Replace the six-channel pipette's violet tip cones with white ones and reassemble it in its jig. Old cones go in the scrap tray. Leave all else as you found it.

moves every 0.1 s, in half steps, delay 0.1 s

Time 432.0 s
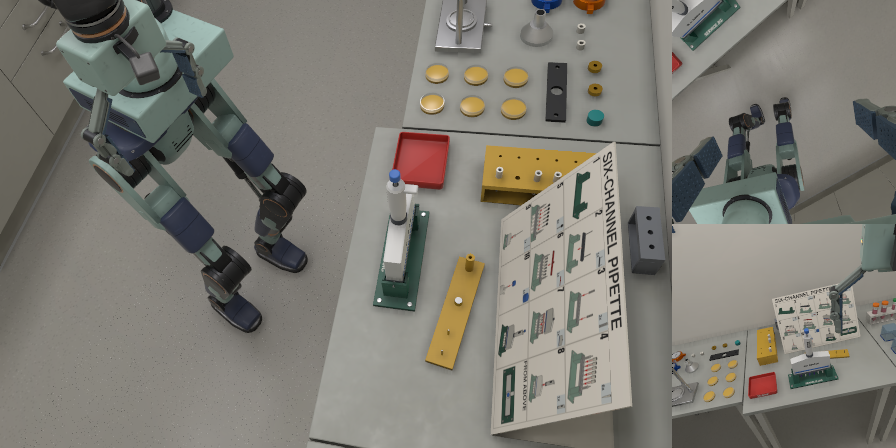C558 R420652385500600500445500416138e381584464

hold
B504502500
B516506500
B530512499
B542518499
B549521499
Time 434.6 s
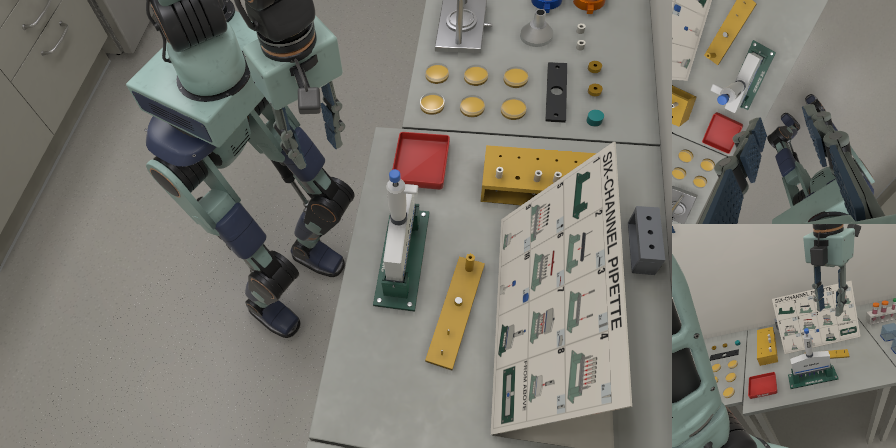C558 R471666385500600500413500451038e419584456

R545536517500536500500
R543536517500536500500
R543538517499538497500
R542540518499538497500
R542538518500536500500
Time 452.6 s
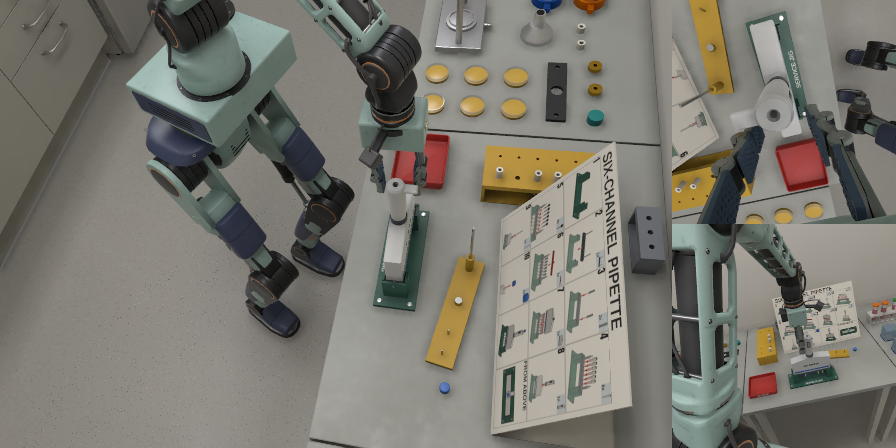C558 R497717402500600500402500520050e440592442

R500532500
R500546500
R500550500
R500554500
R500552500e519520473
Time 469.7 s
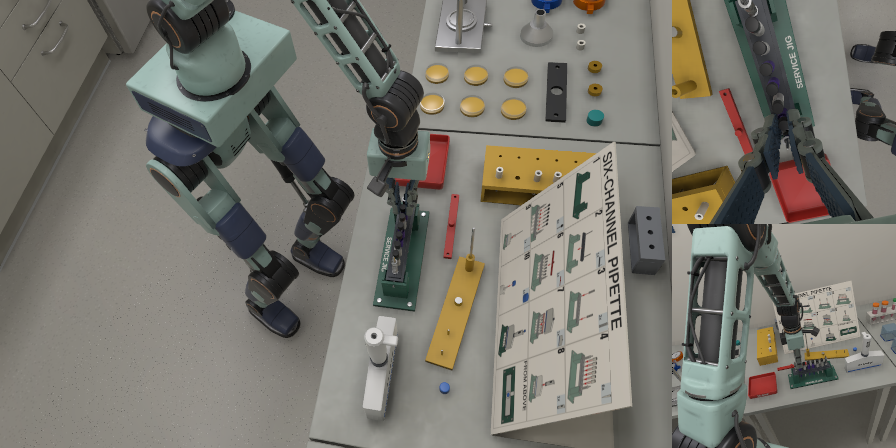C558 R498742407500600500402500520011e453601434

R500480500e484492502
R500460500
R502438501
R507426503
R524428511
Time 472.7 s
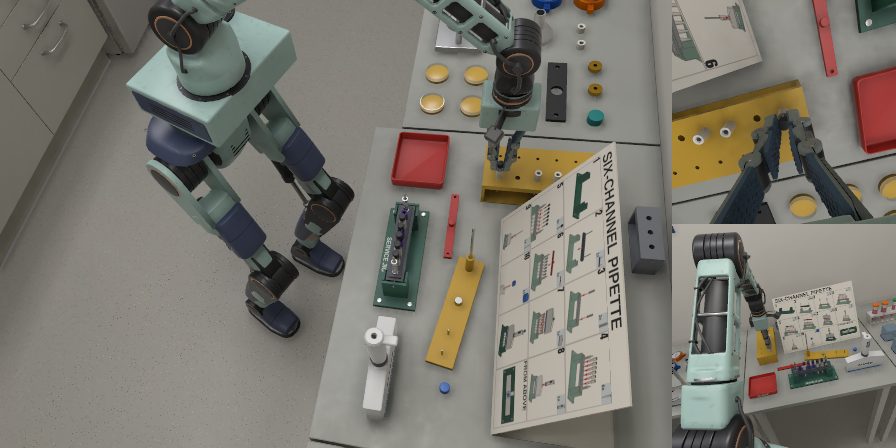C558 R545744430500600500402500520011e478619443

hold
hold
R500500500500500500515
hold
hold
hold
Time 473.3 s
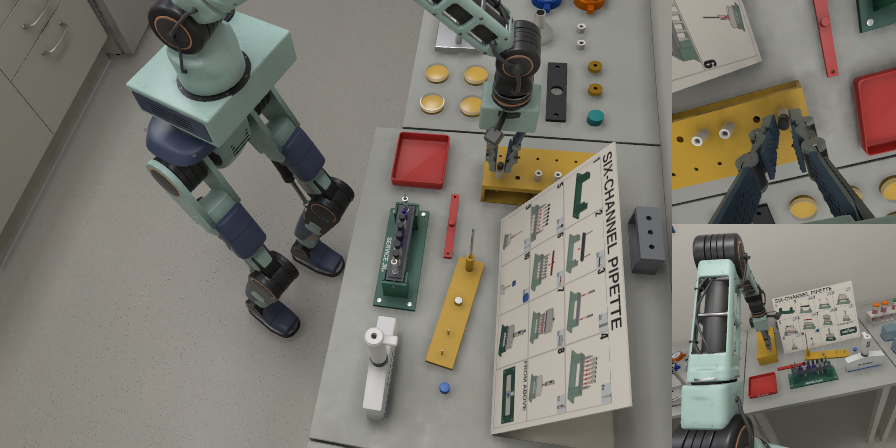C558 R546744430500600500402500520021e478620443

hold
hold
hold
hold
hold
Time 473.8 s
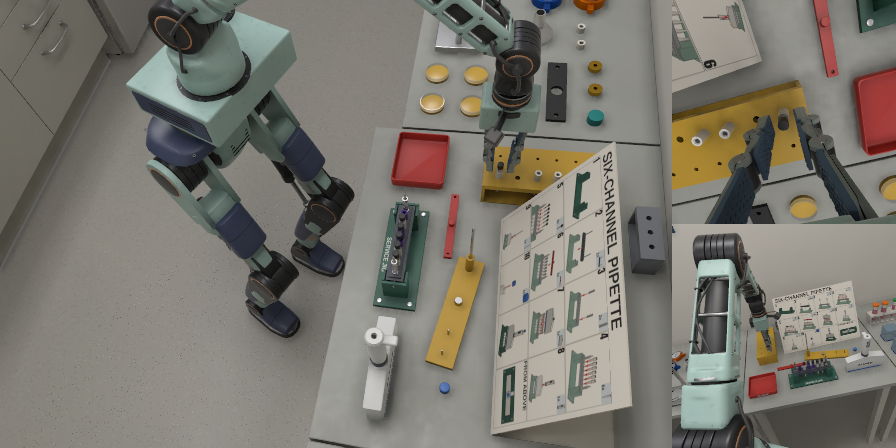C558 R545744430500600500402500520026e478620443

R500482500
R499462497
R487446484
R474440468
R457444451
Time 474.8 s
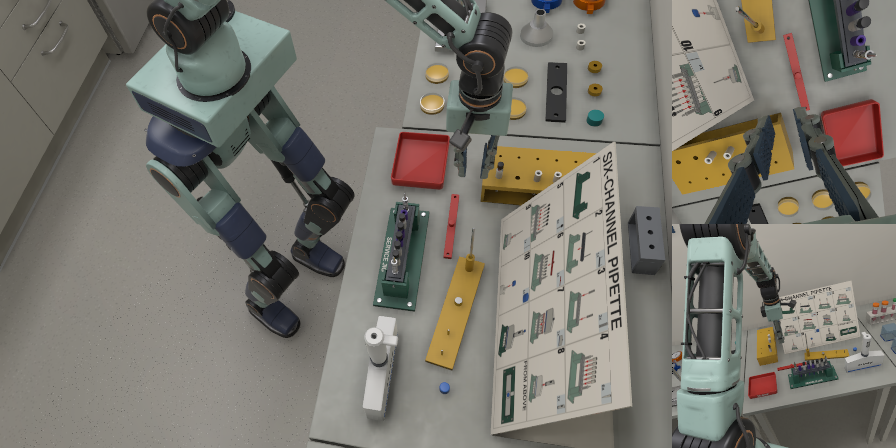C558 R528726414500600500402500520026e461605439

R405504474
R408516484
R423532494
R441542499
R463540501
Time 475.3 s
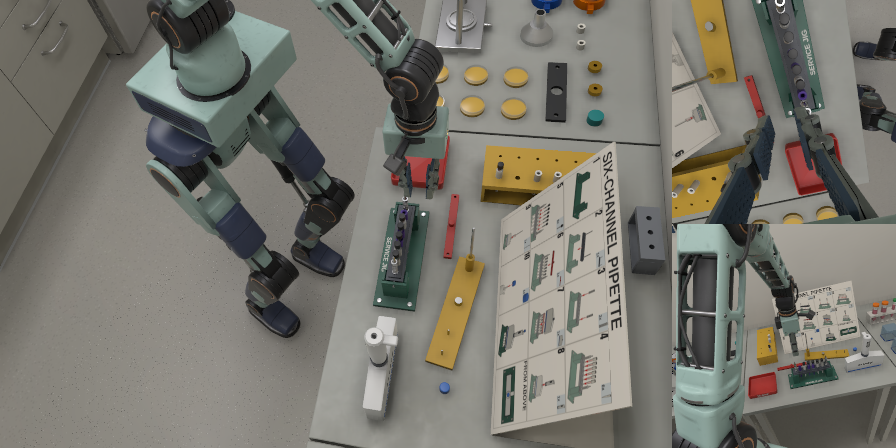C558 R504729407500600500402500520026e448598438

R478532500
R491518501
R497506501
hold
hold
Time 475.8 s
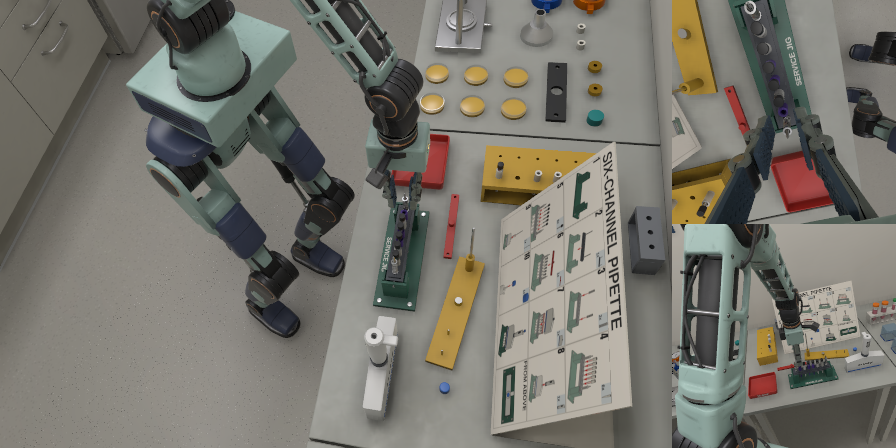C558 R498736407500600500402500520026e449599436

R500514500
R502528501
R502540501
R500542500498500499500
R498538499
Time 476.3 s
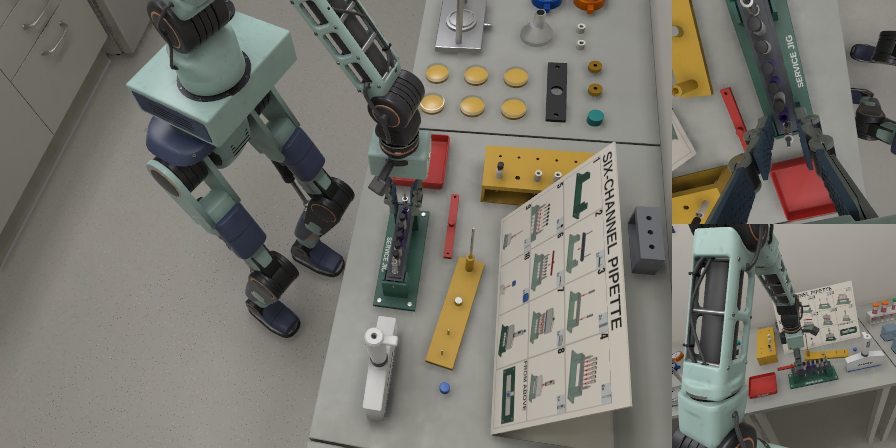C558 R498743407500600500402500520026e452601434

R500528500
R500516500
hold
R500500500
R500500500500500500483
R500500500
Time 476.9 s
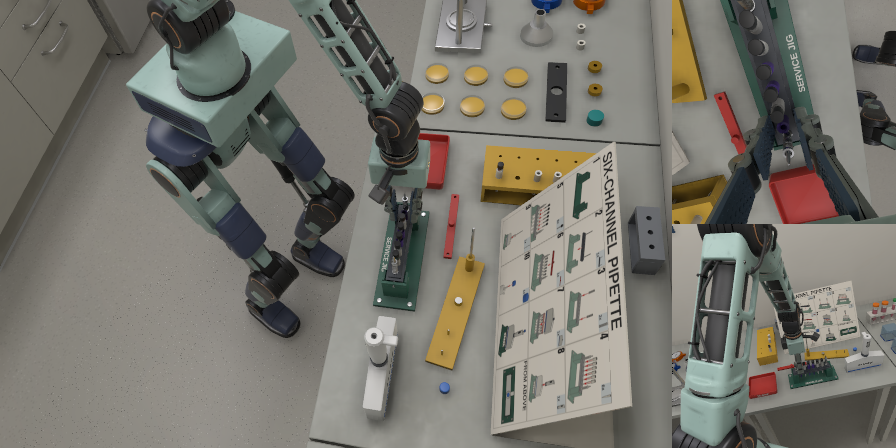C558 R498748407500600500402500520026e455605432

hold
hold
hold
hold
hold
hold
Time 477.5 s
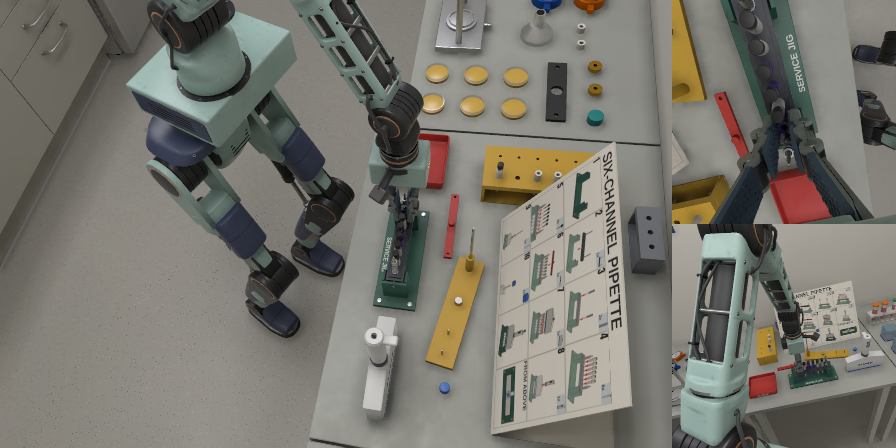C558 R498748407500600500402500520012e455605432

R500500500500500500496
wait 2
R500480500
R500460500
R500446500
R500438500
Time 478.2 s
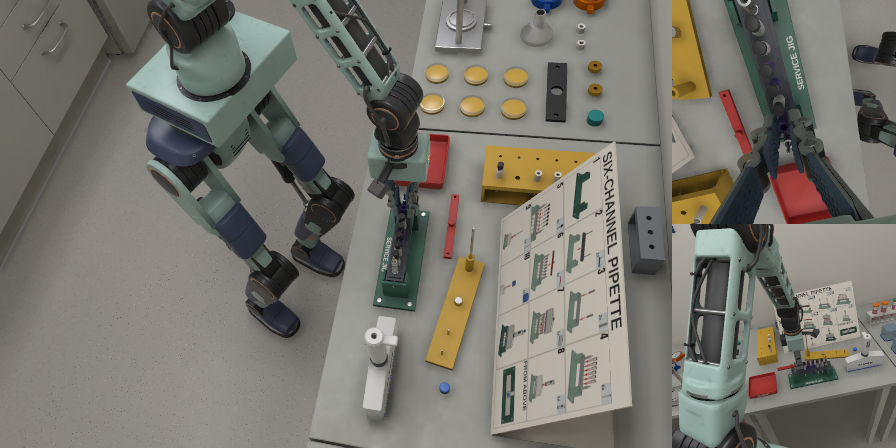C558 R498742407500600500402500520012e453602434

R500430500
R501422503e456468526
R502416507499500502500
R502418518495500502500
R505442543488500504500
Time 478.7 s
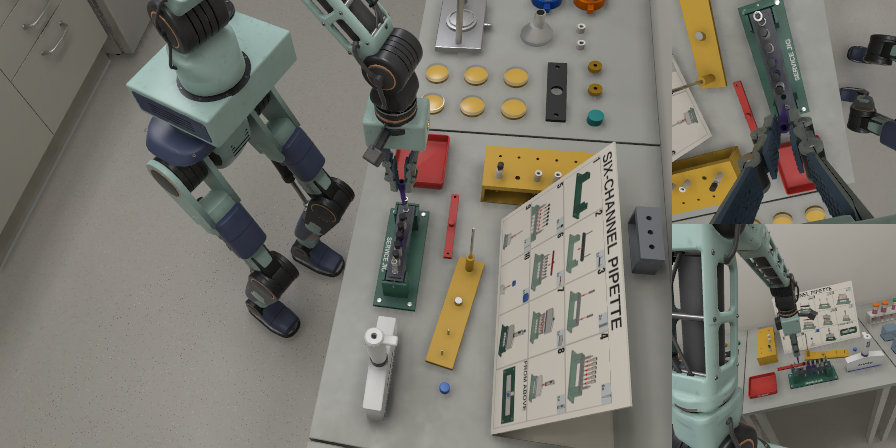C558 R498721408500600499402500520012e442594441

R506472567481500505500
R509510583474500505500
R509536587472500506500
R507554586474500505500
R508564585474500505500
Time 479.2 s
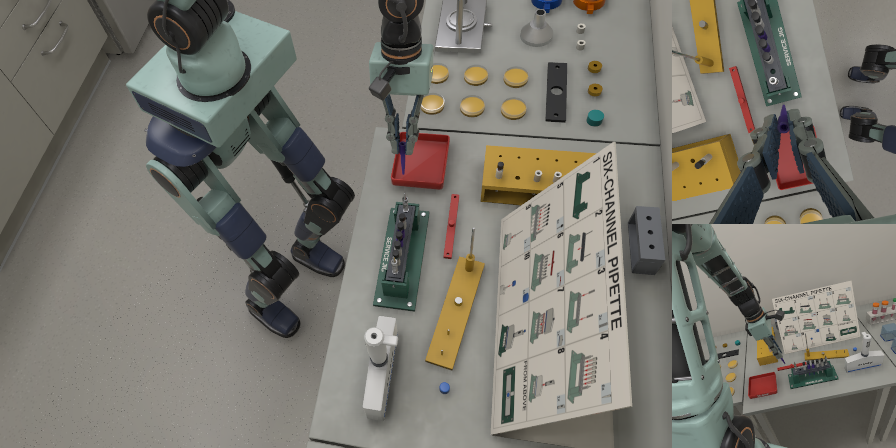C558 R500720428495597477402500520012e442589457

R508570578477500504500
R508570578477500504500
R506566573479500505500
R505560564480502503500
R505546547487502501500
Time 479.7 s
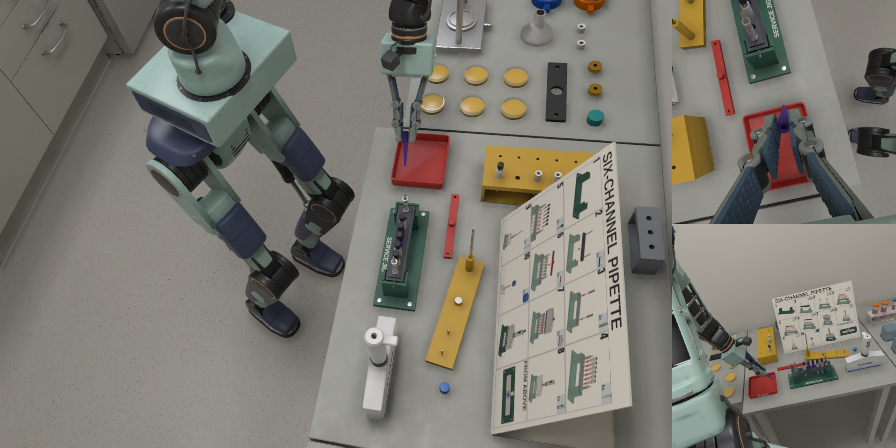C558 R502739449491589456402500520012e462599471

R503530531491500501500
R501514515
hold
hold
hold
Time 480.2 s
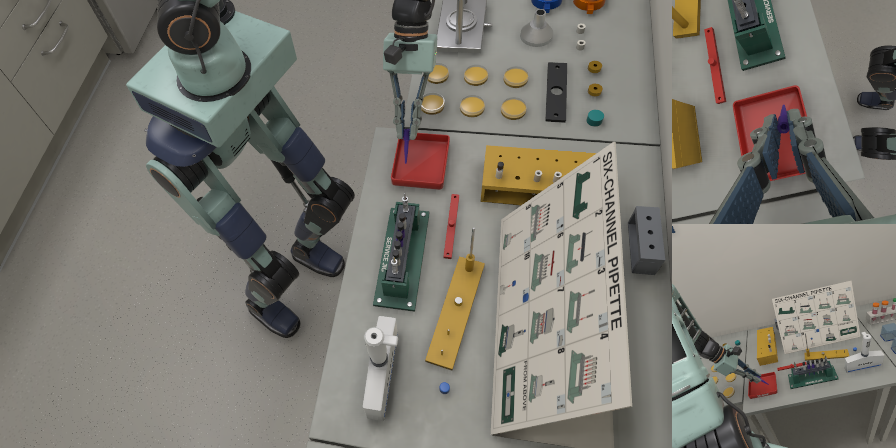C558 R503745455490587451402500520012e470606480

R498510499
R499520497e516512498
R499530497e522520500
R500534500
R500530500
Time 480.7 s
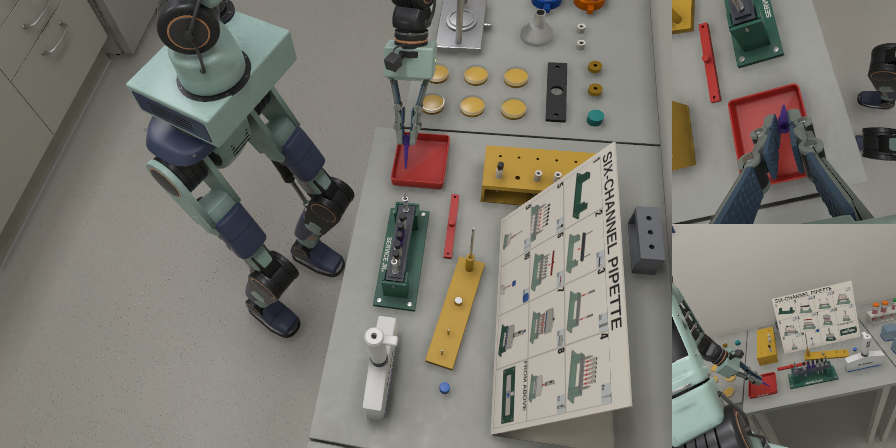C558 R502750454490587451402500520012e473608480

R502522501
R500512500
hold
hold
hold
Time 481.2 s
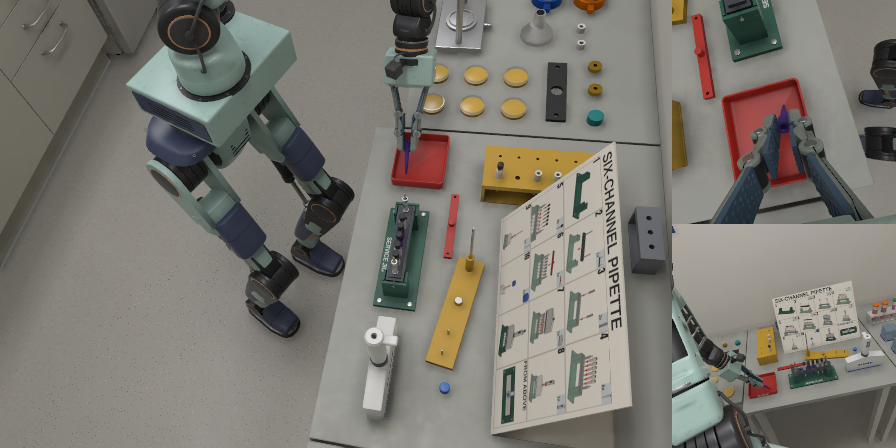C558 R502753455490587451402500520012e476612481

R500500500500500500518
hold
hold
hold
hold
hold
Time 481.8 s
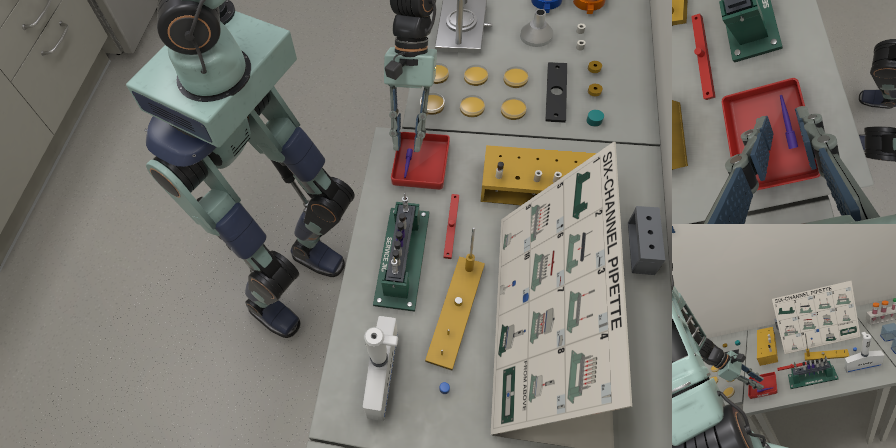C558 R502753455490587451402500520030e476612481

hold
R498490484504500500496
R496478466509500499500
R494462444514500497500
R493452429519500496500
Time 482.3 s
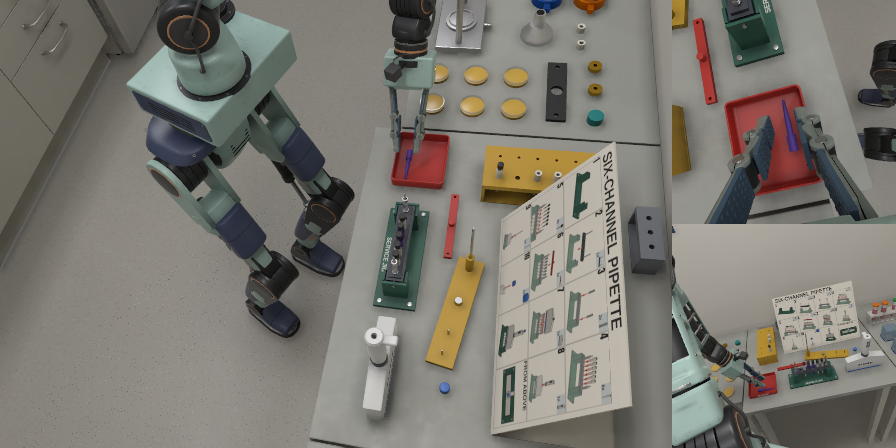C558 R502751451491588454402500520026e474609477

R491444417521500495500
R488444414523500496500
R490446410523500496500
R491450407524500494500
R490462404524500494500
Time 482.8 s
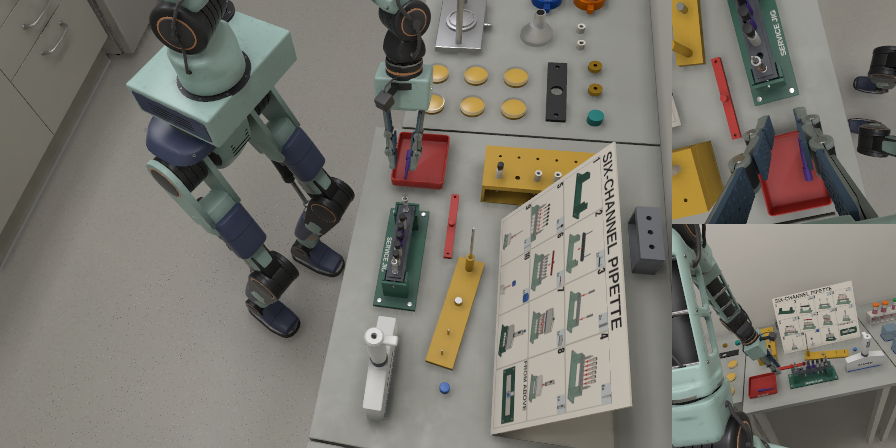C558 R499737429494596472402500520026e456596456

R489474401526500495500
R489494401525500497500e464516409
R490512410523500496500
R491518434517500496500
R493516457510500497500
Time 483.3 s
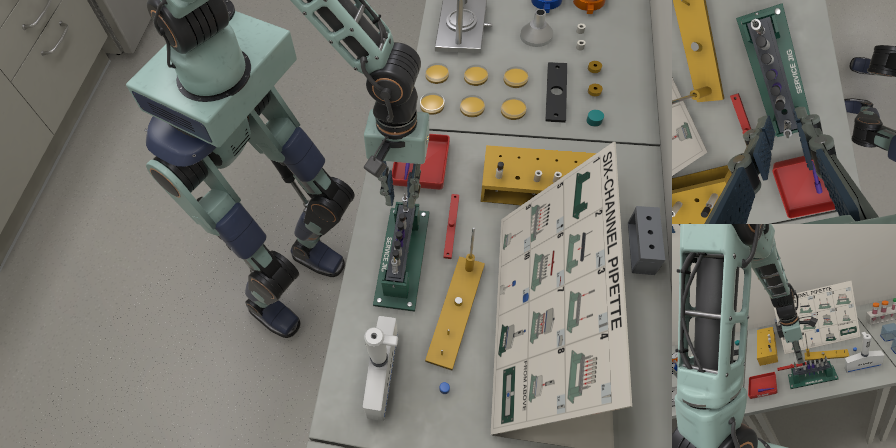C558 R497732404499600496402500521026e444598433

R496508481
hold
R500500500
hold
R501504498
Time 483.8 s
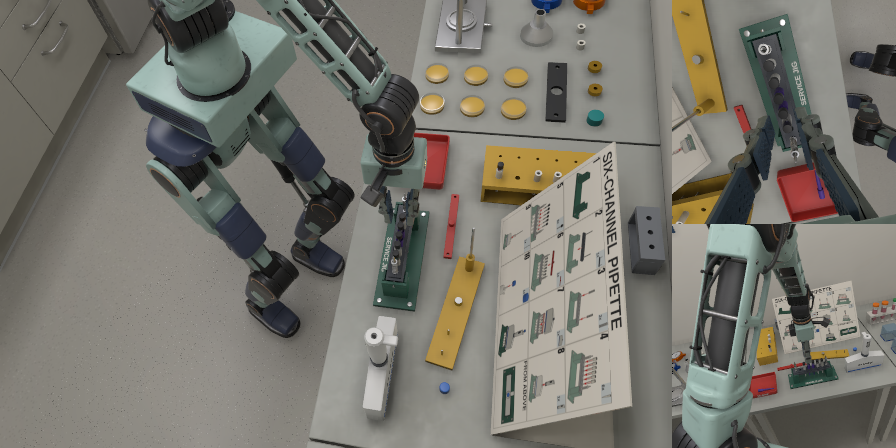C558 R496734398500600500402500521026e443600427

R500516500
R500530500500498500500
R500534500
R500530500
R500516500
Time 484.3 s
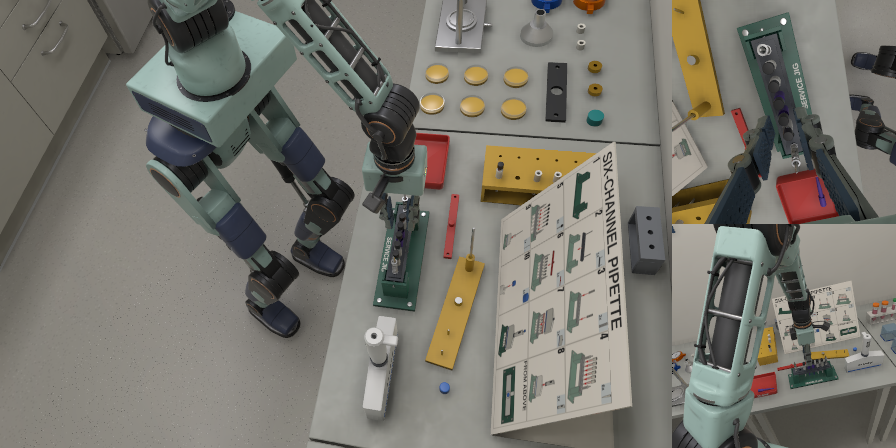C558 R496740398500600500402500520026e446603425

hold
R500500500
R500500500500500500482
hold
hold
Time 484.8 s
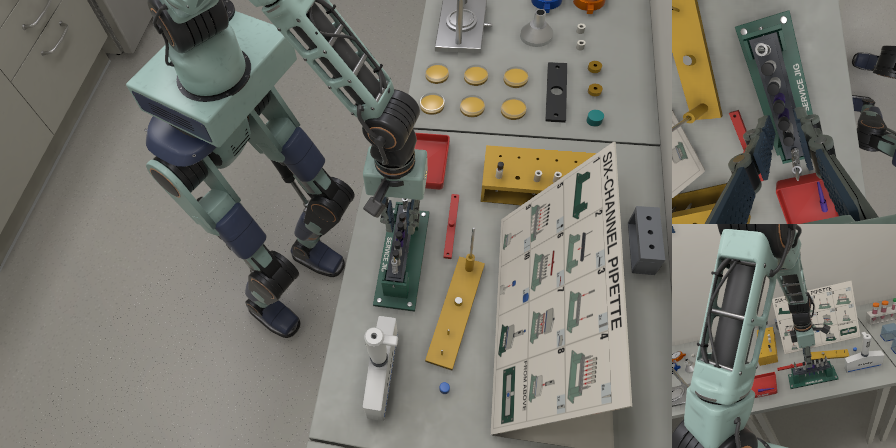C558 R496742398500600500402500520022e447604425

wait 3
R500500500500500500497
R500500500500500500497
R500500500500500500497
R500500500500500500497
R500500500500500500497
R500500500500500500497
R500500500500500500497
R500500500500500500497
R500500500500500500497
R500500500500500500497
R500500500500500500497
R500490500500500500497
R500472500500500500497
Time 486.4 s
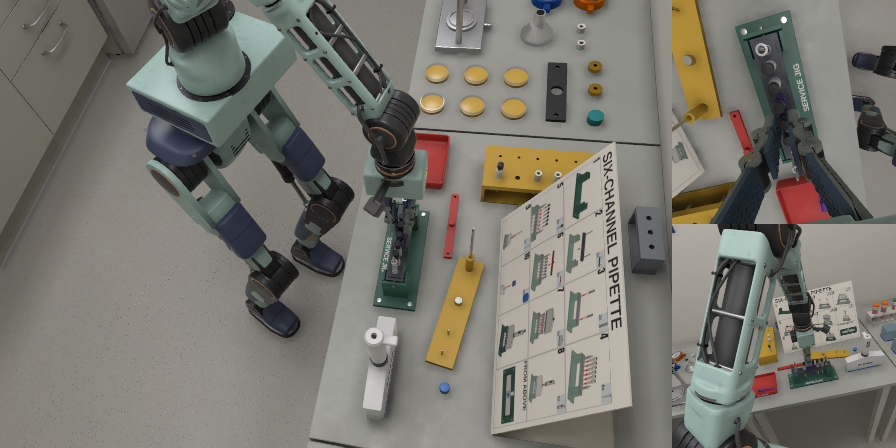C558 R496742398500600500402500520011e447604425

R500452500500500500497
R502436501500500500497
R519432507500494500497
R544438519500482500497
R566456528502472501500
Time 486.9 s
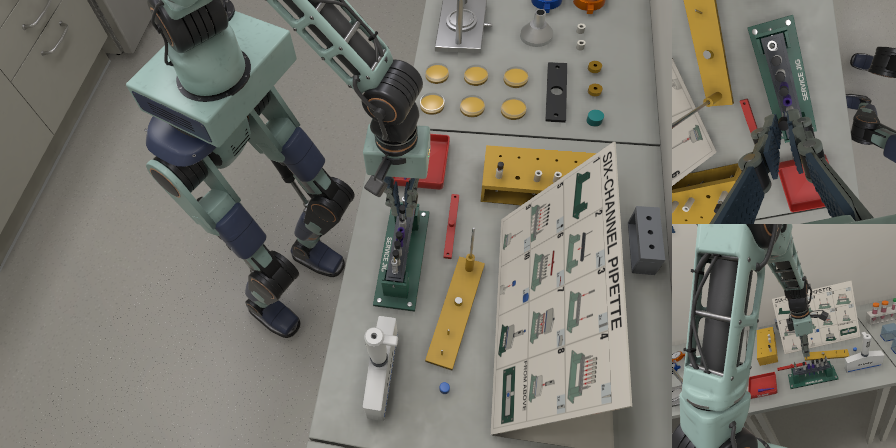C558 R499727399500600500401500516011e442598430

R581472533500466500500e527514496
R587490536500466500500
R587504536500466500500
R587514536501464498500
R588518538501464498500
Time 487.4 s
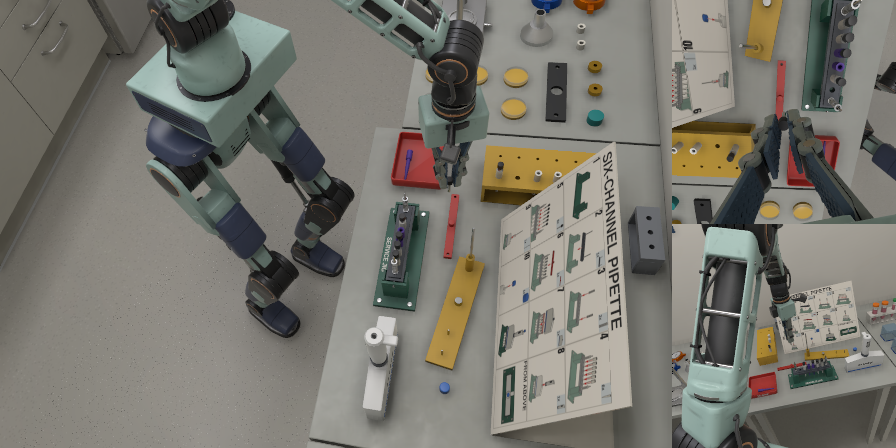C558 R521722408499600500401499485011e450602430

R588520538499464497500
R589524536499464497500
R587524536501464498500
R587524536501464498500
R585522535499466497500e557562503
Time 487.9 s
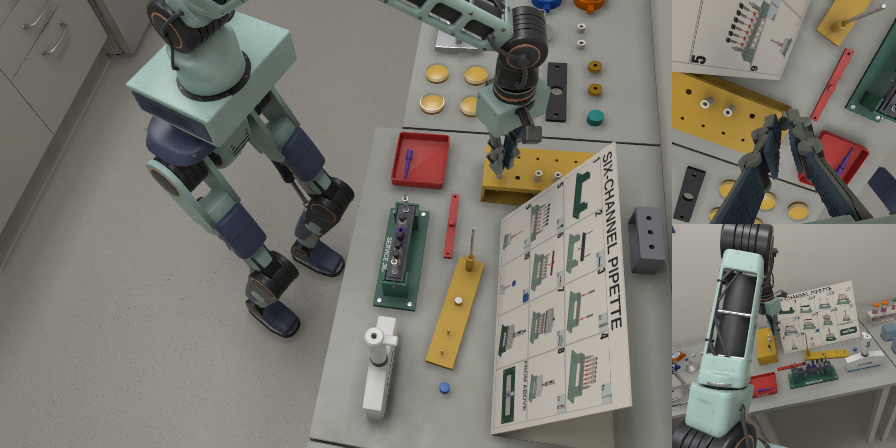C558 R545728418499600501412500452011e467616429

R580522533498468499500
R566518528501472498500
R548514521501480498500
R526508510499490497500
R511502504
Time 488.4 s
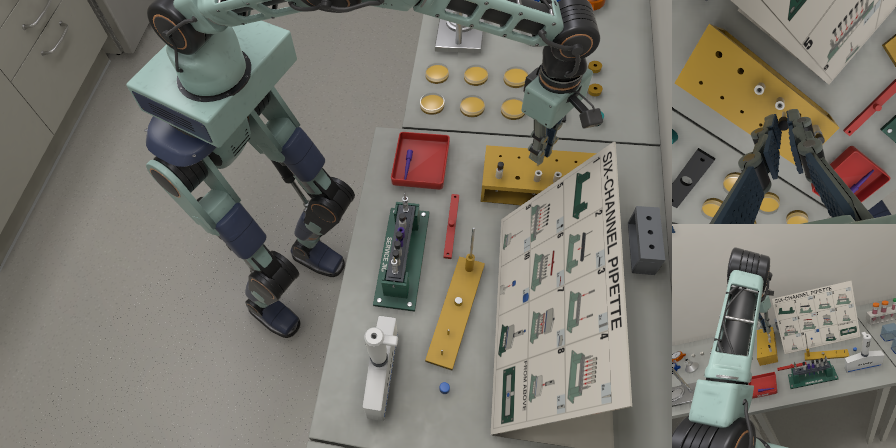C558 R563733426499600500427500432011e480631431

hold
hold
hold
R498514499500498500500
R498528499
R498540499
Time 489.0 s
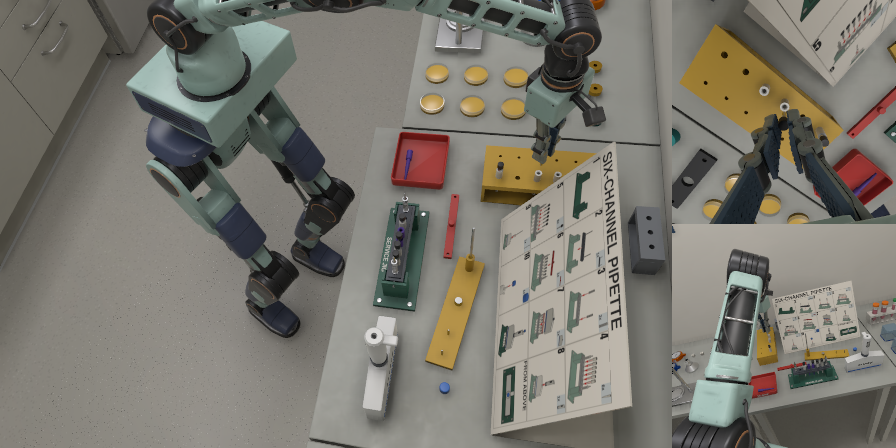C558 R563734426500600500427500431011e481632432

R500540500
R500536500
R500528500
R500514500
R500504500
